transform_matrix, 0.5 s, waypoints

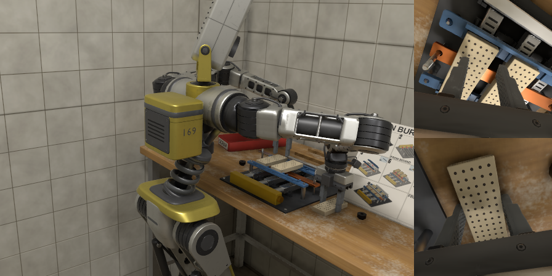R 358 -286 9, 0 0 -100, 0 -100 0, 49. L 421 -3 96, 0 0 -100, 28 -96 0, 39. Base. Camera -728 -1010 602, 59 75 -29, 79 -61 3
right matrix: 1.000 -0.002 -0.003 0.358 -0.002 -1.000 -0.002 -0.286 -0.003 0.002 -1.000 0.009; gripper: 0.049
left matrix: 0.961 0.277 -0.004 0.421 0.277 -0.961 0.004 -0.003 -0.003 -0.005 -1.000 0.096; gripper: 0.039
base: 0.000 0.000 0.000

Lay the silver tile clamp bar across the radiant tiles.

right matrix: 1.000 -0.002 -0.001 0.360 -0.002 -1.000 -0.002 -0.250 -0.001 0.002 -1.000 0.098; gripper: 0.039
left matrix: 0.767 0.641 -0.001 0.468 0.641 -0.767 0.000 0.038 -0.001 -0.001 -1.000 0.101
